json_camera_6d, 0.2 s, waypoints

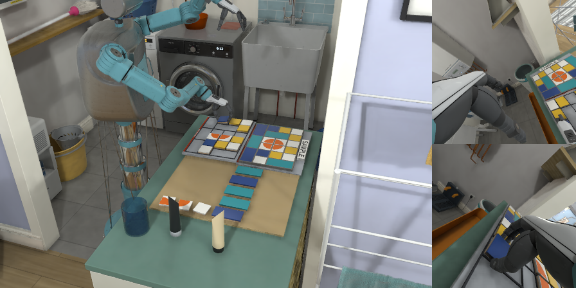R 40 -137 2209, 20 88 43, 93 -3 -37, 48, tips 15 15 124, 21 78 125, 4 78 125. L 72 -548 2015, 1 85 52, -100 -1 4, 96, tips 15 12 123, 21 -106 124, 4 -106 125. Base. Camera 1084, -1 -85 -52
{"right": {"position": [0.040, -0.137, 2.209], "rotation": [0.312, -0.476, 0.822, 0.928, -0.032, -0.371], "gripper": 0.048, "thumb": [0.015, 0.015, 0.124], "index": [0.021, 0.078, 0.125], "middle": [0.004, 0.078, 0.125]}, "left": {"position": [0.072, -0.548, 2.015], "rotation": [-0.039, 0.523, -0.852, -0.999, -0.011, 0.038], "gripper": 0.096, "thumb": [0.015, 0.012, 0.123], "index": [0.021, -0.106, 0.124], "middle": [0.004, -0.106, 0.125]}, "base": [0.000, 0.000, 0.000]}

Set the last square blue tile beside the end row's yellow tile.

{"right": {"position": [0.040, -0.135, 2.209], "rotation": [0.312, -0.477, 0.822, 0.928, -0.033, -0.372], "gripper": 0.051, "thumb": [0.015, 0.013, 0.124], "index": [0.021, 0.079, 0.125], "middle": [0.004, 0.080, 0.125]}, "left": {"position": [0.072, -0.549, 2.014], "rotation": [-0.039, 0.523, -0.852, -0.999, -0.011, 0.039], "gripper": 0.096, "thumb": [0.015, 0.012, 0.123], "index": [0.021, -0.106, 0.124], "middle": [0.004, -0.106, 0.125]}, "base": [0.000, 0.001, 0.000]}
